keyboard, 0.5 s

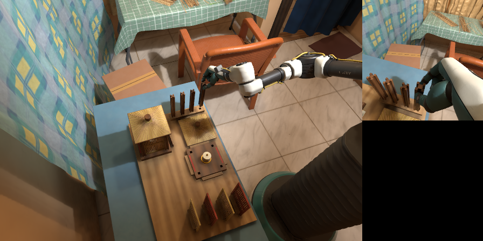R 111 853 718, -48 87 -13, -27 0 96, 3, tips 15 33 124, 16 58 125, 7 44 67, -10 41 59, -21 40 53. Base. Camera 1100, 1 85 53, 100 -1 0

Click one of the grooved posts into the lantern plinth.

> a7 r23 s112 x3 middle 0 1 -3 ring 0 1 -1 little -1 1 -2
